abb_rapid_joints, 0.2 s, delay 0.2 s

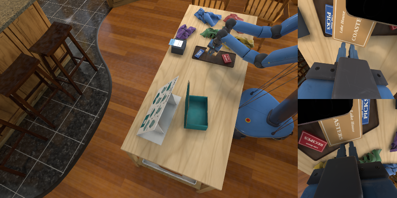R joints -17 29 71 -2 -88 -70, 632 -57 116, 21 3 -98, 98 -6 21, 13. L joints -15 30 70 0 -88 -79, 640 65 116, 20 -5 -98, -98 6 -21, 13. Torso joints 670. Base. Camera 406 1201 1296, 32 -38 -87, -84 -54 -7
T_ROB_R: MoveAbsJ [-16.9,28.8,71.5,-2.1,-88.0,-69.7], vmax, fine, tool0;
T_ROB_R: g_MoveTo 13.1;
T_ROB_L: MoveAbsJ [-15.2,30.0,69.7,-0.3,-87.6,-78.7], vmax, fine, tool0;
T_ROB_L: g_MoveTo 13.0;
Set_torso [669.9];
Set_base [0.0,0.0,0.0];

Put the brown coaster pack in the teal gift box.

T_ROB_R: MoveAbsJ [-17.1,28.8,71.7,-1.5,-87.9,-69.7], vmax, fine, tool0;
T_ROB_L: MoveAbsJ [-15.2,29.8,70.1,0.6,-87.6,-78.9], vmax, fine, tool0;
Set_base [-0.9,3.1,0.5];
